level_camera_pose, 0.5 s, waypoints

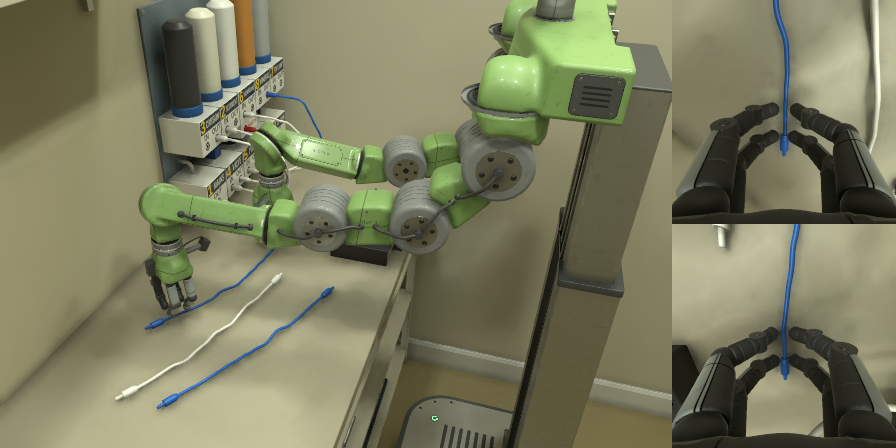R -143 837 1262, 0 100 0, -95 0 30, 11, tips 19 -13 147, 18 13 146, -18 13 146, -18 -13 146. L -329 836 1001, -4 100 6, 64 7 -77, 11, tips 18 14 147, 18 -14 146, -18 -13 147, -18 13 146. Base. Camera 1691, 0 54 84, 100 -1 0
R464709565500600500405500530011t500500500i500500500m500500500r500500500 L418709500496600506564507423011t500500500i500500500m500500500r500500500 B500500500

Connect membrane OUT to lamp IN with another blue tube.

R464715567500600500405500530011r500499500 L417715500496600506564507424011m500499500
